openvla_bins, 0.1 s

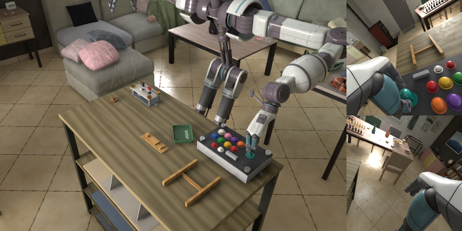R -311 -672 1825, 0 80 60, -97 15 -20, 119, tips 21 -14 152, 30 130 154, 6 130 155. L 342 134 1256, 0 81 59, 55 -49 67, 16, tips 22 -33 153, 23 -84 155, 8 -54 90. Base. Camera 1862, 0 -80 -60

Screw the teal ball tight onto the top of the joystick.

128 128 128 128 128 128 255 128 128 128 128 128 128 128 128 128 128 128 128 128 141 137 29 128 128 128 128 128 128 128 128 128 128 128 128
